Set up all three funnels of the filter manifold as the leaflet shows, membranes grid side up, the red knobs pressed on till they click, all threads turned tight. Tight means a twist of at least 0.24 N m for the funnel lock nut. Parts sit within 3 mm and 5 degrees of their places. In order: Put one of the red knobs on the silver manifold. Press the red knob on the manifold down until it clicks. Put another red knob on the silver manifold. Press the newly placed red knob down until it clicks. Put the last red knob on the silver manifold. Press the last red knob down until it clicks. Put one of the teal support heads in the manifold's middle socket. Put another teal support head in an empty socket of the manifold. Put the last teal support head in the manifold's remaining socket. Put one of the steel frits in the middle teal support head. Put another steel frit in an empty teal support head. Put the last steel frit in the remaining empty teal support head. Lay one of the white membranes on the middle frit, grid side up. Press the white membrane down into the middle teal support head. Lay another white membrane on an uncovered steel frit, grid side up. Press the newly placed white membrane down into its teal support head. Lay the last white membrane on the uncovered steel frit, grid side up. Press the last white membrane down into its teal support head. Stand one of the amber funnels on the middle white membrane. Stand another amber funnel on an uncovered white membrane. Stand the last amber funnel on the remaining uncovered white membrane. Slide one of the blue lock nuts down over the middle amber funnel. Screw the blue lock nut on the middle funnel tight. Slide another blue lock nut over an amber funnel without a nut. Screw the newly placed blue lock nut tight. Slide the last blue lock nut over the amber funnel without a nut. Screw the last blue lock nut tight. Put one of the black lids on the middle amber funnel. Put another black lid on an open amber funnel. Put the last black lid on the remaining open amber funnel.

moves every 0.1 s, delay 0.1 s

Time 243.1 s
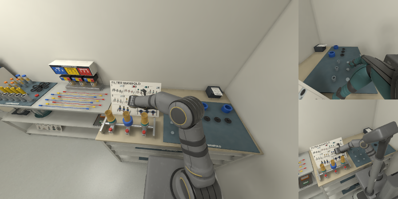C547 R519635361530573562590501456081t512492604i518584606m503587606e528565297

B499553500
B499553500
B499545500
B499530500
B500513500
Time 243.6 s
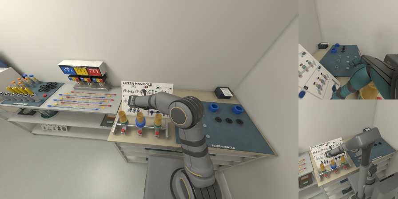C547 R520635361531572562590500456081t512492604i518584606m503587606e531564296

hold
hold
hold
hold
hold
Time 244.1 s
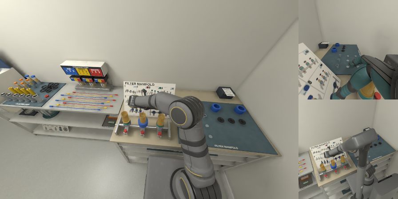C547 R520635361530573562590500456081t512492604i518584606m503587606e531564297

hold
R512502502500499500500
R525505505500498500500
R543509510500497500500
R556512513500496500500
